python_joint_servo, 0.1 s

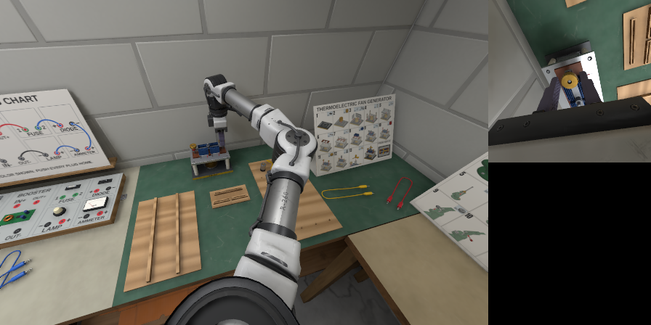R joints 35 97 -86 67 -85 96 -59, 874 -13 137, 0 0 -100, -100 -3 0, 35. Torso joints 660. Base. Camera 252 -13 590, 72 -11 -69, -15 -99 0
arm.servo_j([0.608, 1.690, -1.506, 1.166, -1.485, 1.676, -1.038])
arm.gripper.move(0.035)
torso.move(0.660)
base.move(0.000, 0.000, 0.000)

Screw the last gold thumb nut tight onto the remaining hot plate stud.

arm.servo_j([0.609, 1.686, -1.499, 1.168, -1.491, 1.681, -1.480])
